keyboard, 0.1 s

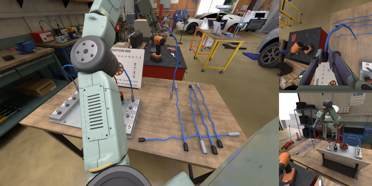R 87 69 606, 50 79 34, -9 44 -89, 18. Base. Head -29 41. Camera 1352, 0 66 75, 100 0 0

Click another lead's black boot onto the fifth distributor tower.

> x18
